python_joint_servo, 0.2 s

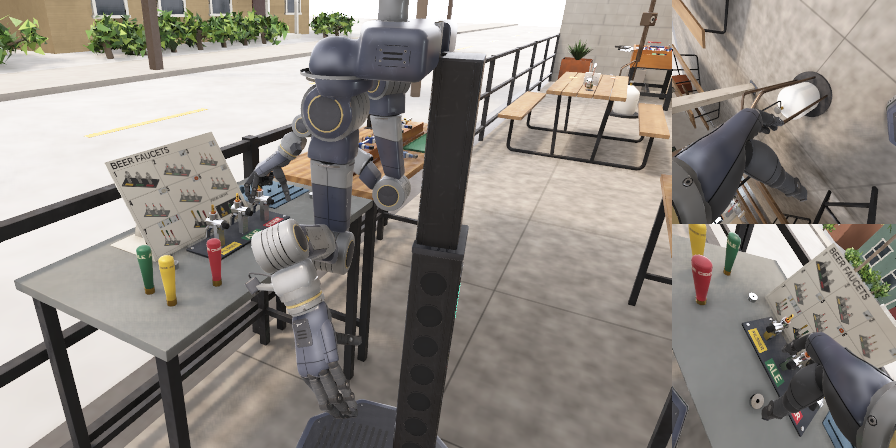R joints 34 -5 -31 121 11 -84 -22, 396 -162 151, -2 -1 -100, 93 35 -3, 93, tips 15 -7 124, 23 98 127, 6 103 125, -10 40 66, -22 39 59. L joints -3 2 93 114 -32 -100 -28, -28 462 139, -59 -43 -69, 5 -87 49, 96, tips 15 12 123, 21 -106 124, 4 -106 125, -13 -107 122, -28 -104 102. Torso joints 735. Base. Camera -182 1053 682, 27 -87 -42, -95 -30 3
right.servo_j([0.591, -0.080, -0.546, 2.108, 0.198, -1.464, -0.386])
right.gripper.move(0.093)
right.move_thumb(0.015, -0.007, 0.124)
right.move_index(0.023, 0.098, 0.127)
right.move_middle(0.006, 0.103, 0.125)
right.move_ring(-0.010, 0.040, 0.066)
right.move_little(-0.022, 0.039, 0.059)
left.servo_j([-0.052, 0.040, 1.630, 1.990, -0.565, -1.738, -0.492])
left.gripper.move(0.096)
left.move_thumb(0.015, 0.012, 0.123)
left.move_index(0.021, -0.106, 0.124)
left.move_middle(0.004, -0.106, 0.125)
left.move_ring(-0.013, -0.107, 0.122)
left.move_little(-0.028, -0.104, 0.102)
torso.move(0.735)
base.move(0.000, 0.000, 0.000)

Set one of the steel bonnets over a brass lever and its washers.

right.servo_j([0.635, -0.124, -0.471, 2.066, 0.312, -1.441, -0.614])
right.gripper.move(0.072)
right.move_thumb(0.015, 0.005, 0.124)
right.move_index(0.024, 0.092, 0.126)
right.move_middle(0.006, 0.091, 0.125)
right.move_little(-0.021, 0.040, 0.059)
left.servo_j([-0.054, 0.042, 1.633, 1.990, -0.567, -1.737, -0.493])
